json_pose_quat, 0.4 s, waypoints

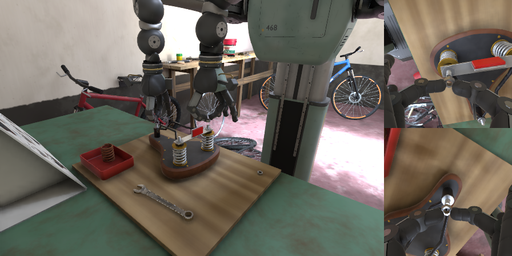R 457 -270 110, 0 0 -100, -86 -51 0, 7, tips 0 -14 129, 23 87 142, 0 10 131, -23 78 145. L 416 -93 140, -1 -1 -100, 94 -34 0, 7, tips 0 14 129, 23 -78 145, 0 -10 131, -23 -80 144. Base. Camera 891 248 368, -70 -59 -40, -65 76 0
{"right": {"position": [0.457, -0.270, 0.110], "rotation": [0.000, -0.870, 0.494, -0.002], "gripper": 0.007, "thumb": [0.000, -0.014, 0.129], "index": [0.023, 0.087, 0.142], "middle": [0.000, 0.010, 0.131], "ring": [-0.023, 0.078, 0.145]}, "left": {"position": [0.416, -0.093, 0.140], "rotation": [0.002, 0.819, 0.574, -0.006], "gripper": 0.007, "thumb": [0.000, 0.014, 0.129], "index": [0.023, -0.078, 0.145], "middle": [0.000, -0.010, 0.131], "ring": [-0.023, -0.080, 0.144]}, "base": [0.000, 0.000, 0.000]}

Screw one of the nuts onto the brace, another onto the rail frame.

{"right": {"position": [0.456, -0.270, 0.095], "gripper": 0.000, "thumb": [0.000, -0.007, 0.125], "index": [0.023, 0.090, 0.139], "middle": [0.000, 0.000, 0.125], "ring": [-0.023, 0.077, 0.145]}, "left": {"position": [0.416, -0.093, 0.126], "rotation": [0.002, 0.819, 0.574, -0.005], "gripper": 0.000, "thumb": [0.000, 0.007, 0.125], "middle": [0.000, 0.001, 0.125], "ring": [-0.023, -0.077, 0.145]}}
